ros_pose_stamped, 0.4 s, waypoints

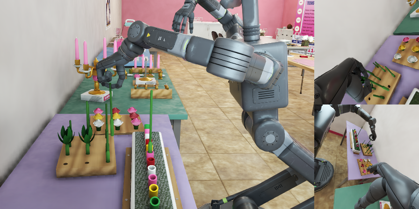R 291 -330 397, 0 0 -100, 50 86 0, 96, tips 15 -12 123, 21 106 124, 4 106 125, -13 107 122, -28 104 102. L 571 247 240, 9 -1 -100, -95 29 -9, 0, tips 18 -34 107, 19 -52 108, 7 -44 66, -9 -40 59, -21 -40 53. Base. Camera 385 1259 501, 2 -96 -29, -100 -3 3
right_pose: {position: {x: 0.2910, y: -0.3298, z: 0.3966}, orientation: {x: -0.261, y: -0.965, z: 0.000, w: 0.000}}
right_gripper: {position: 0.0960}
right_thumb: {thumb_x: 0.0149, thumb_y: -0.0120, thumb_z: 0.1231}
right_index: {index_x: 0.0211, index_y: 0.1056, index_z: 0.1242}
right_middle: {middle_x: 0.0040, middle_y: 0.1063, middle_z: 0.1253}
right_ring: {ring_x: -0.0125, ring_y: 0.1067, ring_z: 0.1216}
right_little: {little_x: -0.0282, little_y: 0.1043, little_z: 0.1022}
left_pose: {position: {x: 0.5711, y: 0.2472, z: 0.2398}, orientation: {x: -0.597, y: 0.801, z: -0.034, w: 0.033}}
left_gripper: {position: 0.0000}
left_thumb: {thumb_x: 0.0175, thumb_y: -0.0345, thumb_z: 0.1066}
left_index: {index_x: 0.0193, index_y: -0.0518, index_z: 0.1085}
left_middle: {middle_x: 0.0067, middle_y: -0.0437, middle_z: 0.0659}
left_ring: {ring_x: -0.0095, ring_y: -0.0405, ring_z: 0.0585}
left_little: {little_x: -0.0212, little_y: -0.0398, little_z: 0.0533}
base: {forward: 0.0000, left: 0.0000, turn_left: 0.000}

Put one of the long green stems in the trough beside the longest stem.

right_pose: {position: {x: 0.2906, y: -0.3292, z: 0.3969}, orientation: {x: -0.261, y: -0.965, z: 0.002, w: 0.000}}
left_pose: {position: {x: 0.5001, y: 0.2927, z: 0.2930}, orientation: {x: -0.524, y: 0.851, z: -0.008, w: 0.040}}
left_thumb: {thumb_x: 0.0176, thumb_y: -0.0385, thumb_z: 0.1050}
left_index: {index_x: 0.0194, index_y: -0.0482, index_z: 0.1057}
left_middle: {middle_x: 0.0067, middle_y: -0.0447, middle_z: 0.0645}
left_ring: {ring_x: -0.0096, ring_y: -0.0410, ring_z: 0.0579}
left_little: {little_x: -0.0213, little_y: -0.0409, little_z: 0.0522}
base: {forward: 0.0000, left: 0.0006, turn_left: 0.000}
